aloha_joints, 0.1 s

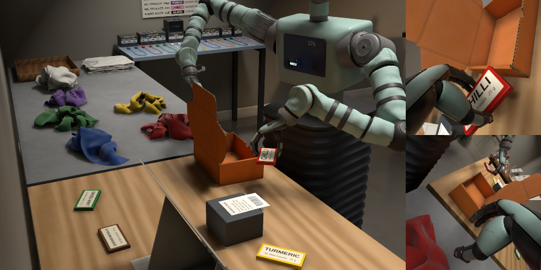R joints 118 107 -148 125 -51 32 86, 321 -326 142, 9 2 -100, 26 97 4, 50, tips 13 8 104, 18 71 105, 3 71 105. L joints 28 46 -32 130 66 -91 32, 410 142 121, 17 13 -98, -62 78 -1, 50, tips 13 -7 105, 18 -70 105, 3 -71 105. Torso joints 280. Base. Camera 1346 1019 686, -57 -73 -37, -78 62 -2
[0.489, 0.799, -0.561, 2.263, 1.157, -1.581, 0.561, 0.63, 0.013, -0.007, 0.105, 0.018, -0.070, 0.105, 0.003, -0.071, 0.105, 2.054, 1.866, -2.581, 2.185, -0.888, 0.556, 1.497, 0.63, 0.013, 0.008, 0.104, 0.018, 0.071, 0.105, 0.003, 0.071, 0.105, 0.280, 0.000, 0.000, 0.000]

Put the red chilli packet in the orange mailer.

[0.595, 0.725, -0.642, 2.183, 1.262, -1.523, 0.341, 0.44, 0.014, -0.024, 0.103, 0.018, -0.060, 0.104, 0.004, -0.063, 0.104, 2.051, 1.864, -2.581, 2.184, -0.881, 0.552, 1.492, 0.63, 0.013, 0.008, 0.104, 0.018, 0.070, 0.105, 0.003, 0.071, 0.105, 0.281, 0.000, 0.000, 0.000]
